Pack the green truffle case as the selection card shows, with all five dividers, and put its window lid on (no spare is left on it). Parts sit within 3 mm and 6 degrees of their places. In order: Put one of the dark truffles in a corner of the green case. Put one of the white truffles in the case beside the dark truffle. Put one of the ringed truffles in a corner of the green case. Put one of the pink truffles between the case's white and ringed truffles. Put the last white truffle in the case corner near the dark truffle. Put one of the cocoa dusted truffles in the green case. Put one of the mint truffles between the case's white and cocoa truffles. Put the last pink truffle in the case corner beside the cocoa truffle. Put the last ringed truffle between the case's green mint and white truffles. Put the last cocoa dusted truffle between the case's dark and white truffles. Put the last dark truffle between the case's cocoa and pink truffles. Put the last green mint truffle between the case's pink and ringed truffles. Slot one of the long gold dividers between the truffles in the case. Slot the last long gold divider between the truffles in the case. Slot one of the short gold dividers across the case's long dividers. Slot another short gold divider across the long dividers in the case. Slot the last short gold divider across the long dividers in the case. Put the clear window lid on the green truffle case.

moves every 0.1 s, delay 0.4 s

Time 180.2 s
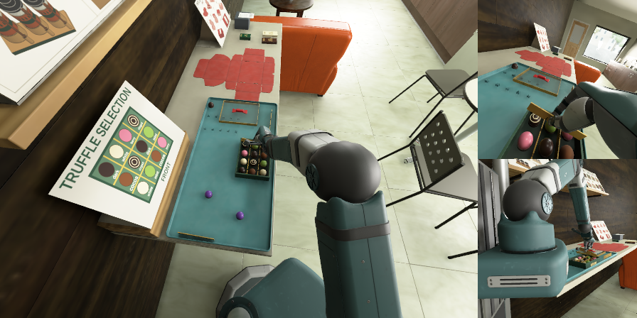C558 R517677386465591521530490595000t515542624i517554625m507545562e538568289 E555558

R499509500
R499509500
R499508500
R499507500
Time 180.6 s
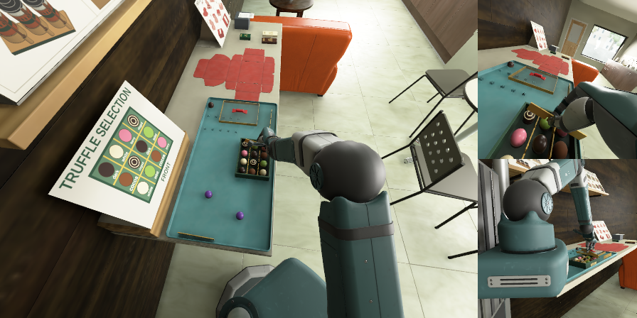C558 R520679386466591521531490594000t515542624i517554625m507545562e539568289 E555558

R499504500
hold
hold
hold
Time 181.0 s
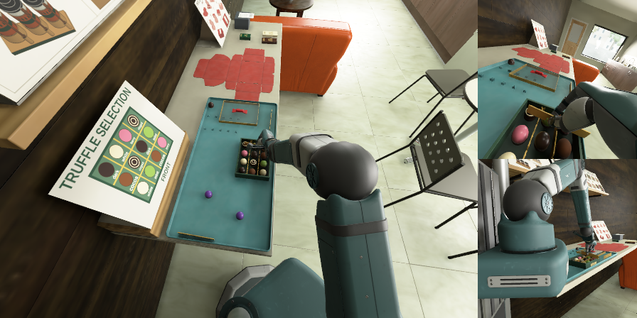C558 R520683386466591521531490594000t515542624i517554625m507545562e539570291 E555558

hold
Rt503510496
R499500499
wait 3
R500498500
R499495500
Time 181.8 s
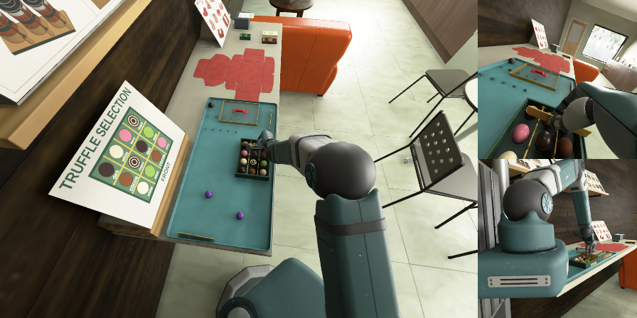C558 R520683386465591521531490595000t515542624i517554625m507545562e539571291 E555558

R495492501499500500500
R492492501498499501500
R491494501
R492496501499499500500
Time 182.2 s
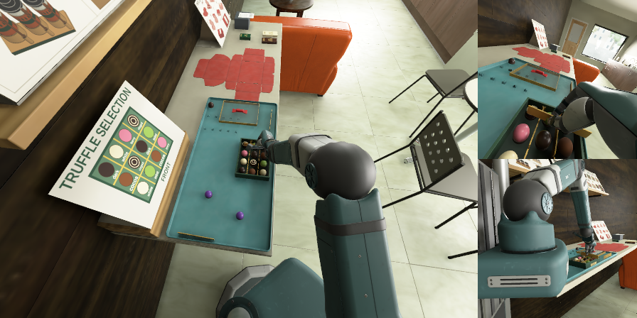C558 R520683386465591521531490595000t516542624i517553625m507545562e539571291 E555558

R495497501
R498499500499500500500
R500500500
hold
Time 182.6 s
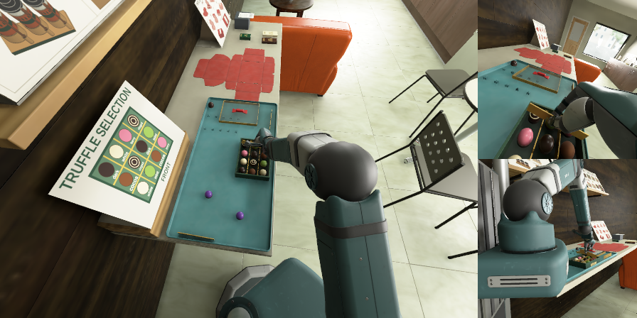C558 R517680386465592519530492595000t516542624i517553625m507545562e538569290 E555558

R500499500
R500494500
R498489500
R489490500500498500500
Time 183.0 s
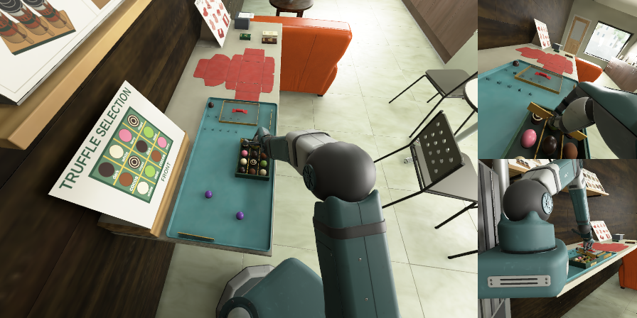C558 R516680386465592518530493595000t516542624i517553625m507545562e537569290 E555558

R477494500500496499500
R464497502500493499500
R453499503500491499500t501510497
R447501503499490499500
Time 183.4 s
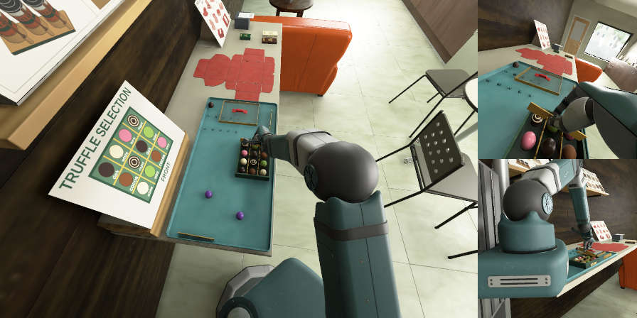C558 R515677387464592518530493595000t516542624i517553625m507545562e537568289 E555558

R447500503500491499500
R454501502500492499500
R463502501500493499500
R477509500
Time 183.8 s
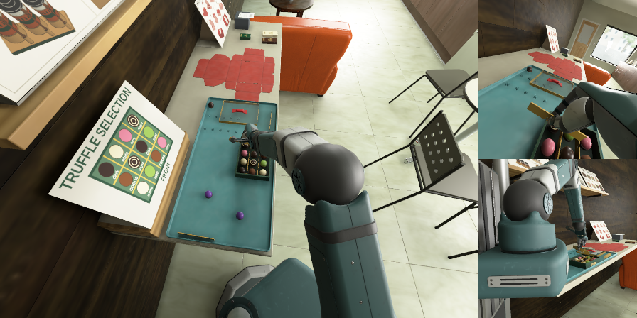C558 R501676387464592514520493598000t516541624i517553625m507545562e531569289 E555558

R489517500
R496522500
R499524499
R499520499501499500500
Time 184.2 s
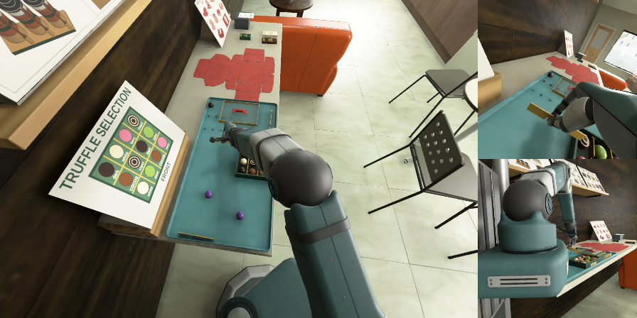C558 R481676389465593509508493599000t515541624i517553625m507545562e523575290 E555558

R499514500
R498511500
R498509499
R498509499
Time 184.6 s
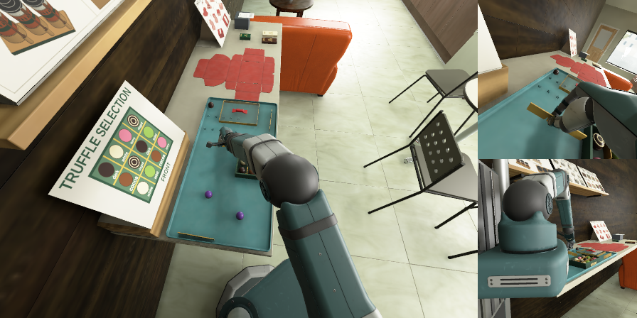C558 R478685389465593509507493600000t515541624i517553625m507545562e521582292 E555558

R498507500t501508497i501492497
R499504500t500503499i500497499
Rt500499500i500501500
Rt500497500i500503500
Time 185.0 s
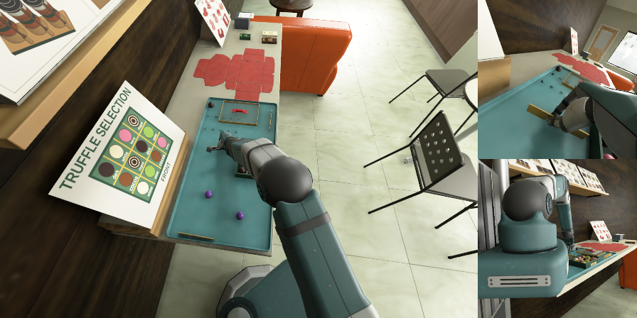C558 R477691388465593509506493600000t515541624i517553625m507545562e520586294 E555558

Rt501495500i500505500
Rt500493500i499506500m500499505
Rt500495500i499504500m500499504
Rm500499507
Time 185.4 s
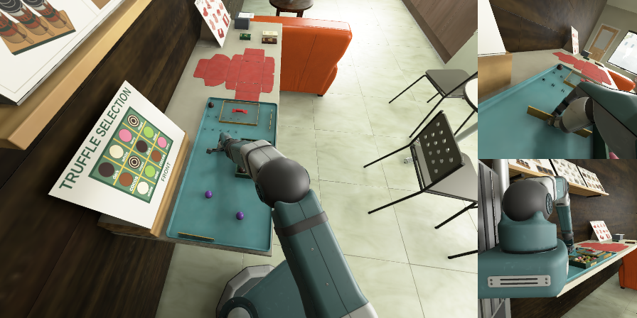C558 R477693388465593509506493600000t515540624i516554626m507545562e520587294 E555558

Rm500500504
hold
Rm500500502
Rm500500502
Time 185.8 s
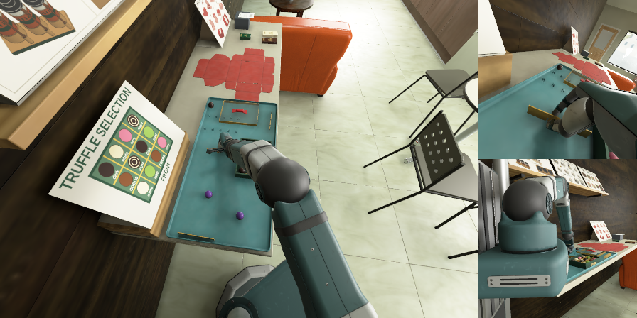C558 R477693388464593509506493600003t515534624i516560625m507544566e520587294 E555558

hold
R500500500499500500500m499500502
R500499500498500500500m499500502
R500498501496501499500m500500502
R500497501495501499500m500500502
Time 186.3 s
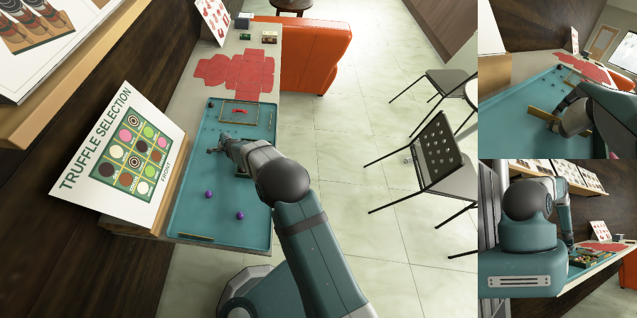C558 R477693388464593509506493600004t515533624i516560625m507543571e520587294 E555558

R500498501496501500500
R500498501498501500500
hold
hold
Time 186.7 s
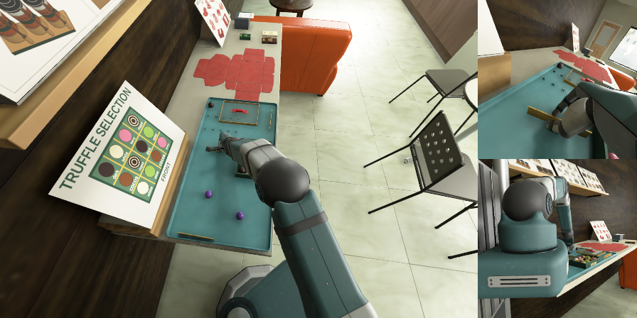C558 R477692389465594505507497600004t515533624i516560625m506543573e520588294 E555558

Rt500505500i501495500
hold
Rt500505500i500495500
Rt500505500i500495500
Rt500505500i500495500
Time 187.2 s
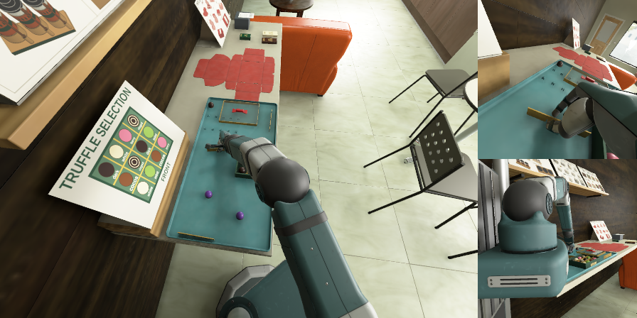C558 R477692389465594503508500600003t515533624i516560625m506543574e520588294 E555558

Rt500501499i500497499
Rt500504498i501494498m500500499
Rt501509496i502491496m500500497
Rt502513495i502492496
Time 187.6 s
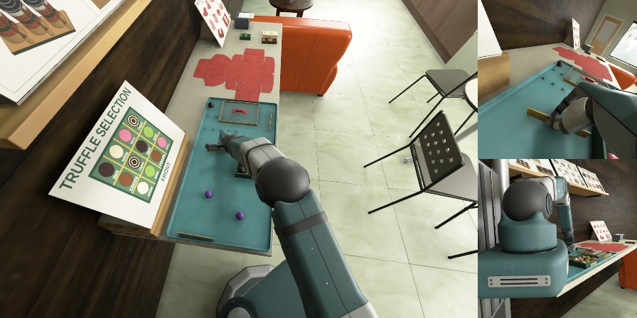C558 R477692389465594503508500600000t515539625i516555626m506543574e520588294 E555558

Rt502514495i501494497m500500497
Rt502512496i501494497m500500497
Rm500500497
hold
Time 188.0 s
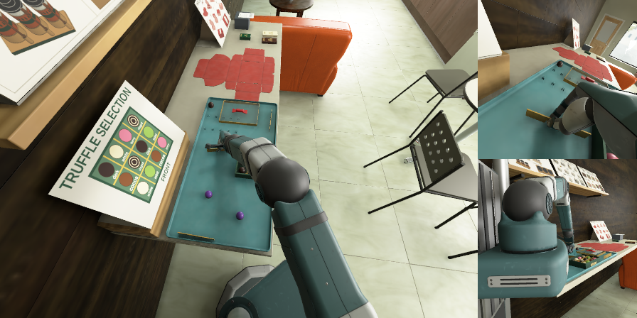C558 R477692389465594503508500600000t515538625i517550625m506543573e520588294 E555558

R500499500i500495497m500500497
R500494500
R500487500i501495497m500500497
R500478499
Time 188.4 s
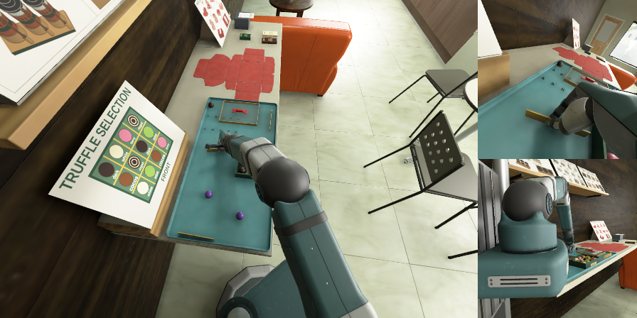C558 R477692389465594503508500600000t515538624i517550625m506543569e520588294 E555558

R501472499i501495497m500500497
R509475499500501500500
R519482499500503500500
R532490498501505501500i501495497m500502499
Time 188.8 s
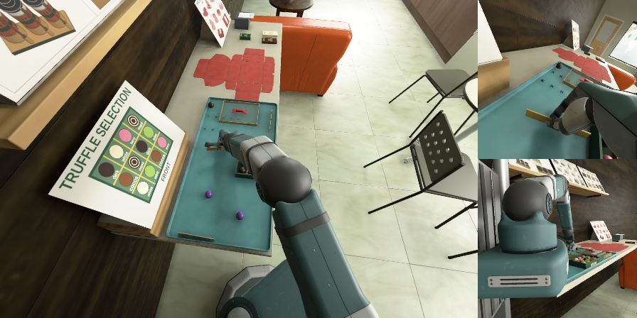C558 R477688389465594503508499600000t515538624i517550625m506544566e520586294 E555558

R543495497502507502500
R549498496503508502500
R551499497503508501500
R549499497502508501500
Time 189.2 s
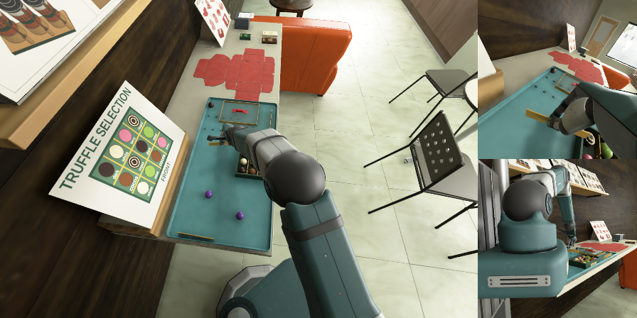C558 R482678389465594505511499599000t515538624i517550625m506544563e522578291 E555558

R544498497502508501500
R533499498501506501500
R521499499501503500500
R510500500
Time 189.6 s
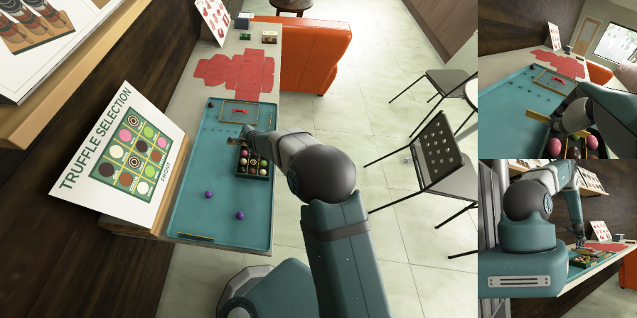C558 R503678387464592513523495597000t515538624i517550625m506545563e531571290 E555558

hold
hold
hold
hold
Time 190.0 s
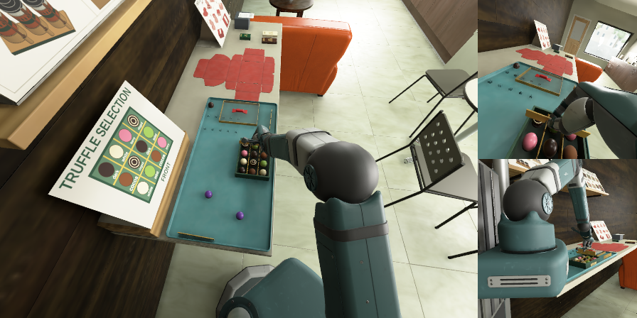C558 R515677387464592518530493595000t515538624i517550625m506545563e537568289 E555558

R501502501497501501500
R501505502495502501500
R501507503496502501500
R501508502497501500500
R501509501t503513496i501495498
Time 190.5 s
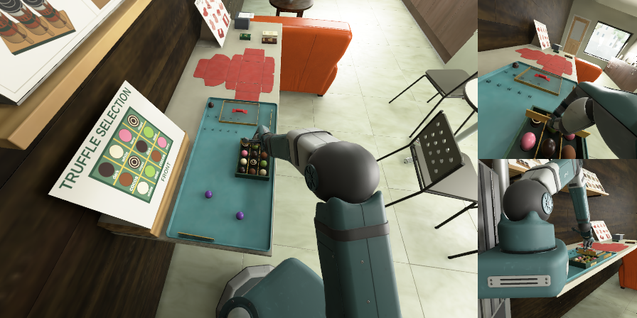C558 R516677387464592517530494595000t515538624i517550625m506545563e537568289 E555558

R501509500
R501505500
R502501500
R502501499499500499500
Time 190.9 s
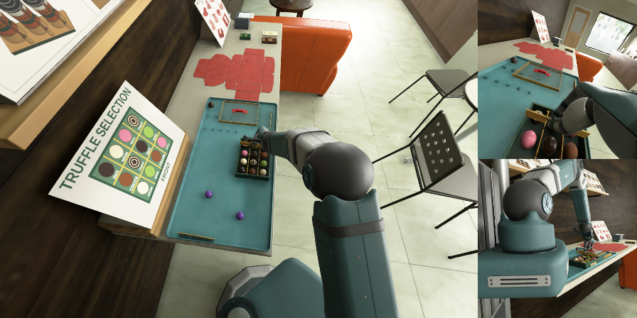C558 R516681387464592513532500595000t515538624i517550625m506545563e537570291 E555558

R500502499498498498500
R499503500498497498500
R499503499498498498500
hold
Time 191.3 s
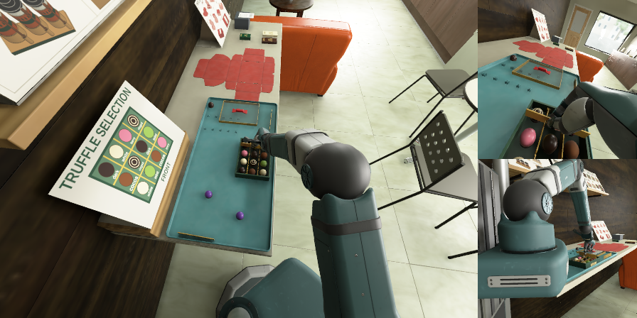C558 R516683387464592512532500595000t516538625i517550625m506545563e538572292 E555558

hold
hold
R500500500500499499500
R499502500
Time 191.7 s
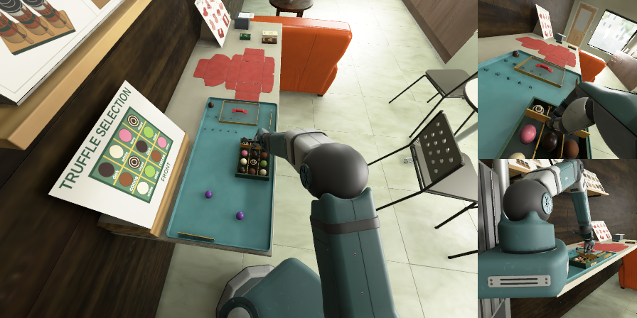C558 R516684387466594509530502596000t516538625i517550625m506545563e537573292 E555558

R499504500
R500506500
R500507500
R500507500
R500505500
